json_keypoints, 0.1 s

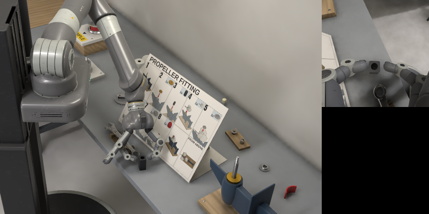R 356 -93 48, 13 -70 -71, -98 -19 0, 34, tips 0 -30 158, 30 125 157, 0 27 160, -30 124 158. Base. Camera 318 -1370 1308, 6 78 -62, 100 -3 5
{"arm": {"points": [340.0, -9.3, 132.4, 381.9, -88.0, 47.7, 329.2, -98.0, 47.9], "thumb": [0.0, -29.7, 158.0], "index": [30.3, 124.7, 156.9], "middle": [0.0, 27.3, 159.9], "ring": [-30.3, 124.0, 157.7]}, "base": [0.0, 0.0, 0.000]}

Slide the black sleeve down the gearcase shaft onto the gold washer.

{"arm": {"points": [339.4, -9.0, 122.0, 381.5, -87.5, 37.2, 328.4, -97.7, 37.5], "thumb": [0.0, -29.3, 157.8], "index": [30.3, 124.9, 156.9], "middle": [0.0, 27.4, 159.8], "ring": [-30.3, 125.5, 157.0]}, "base": [-0.2, 0.0, 0.000]}
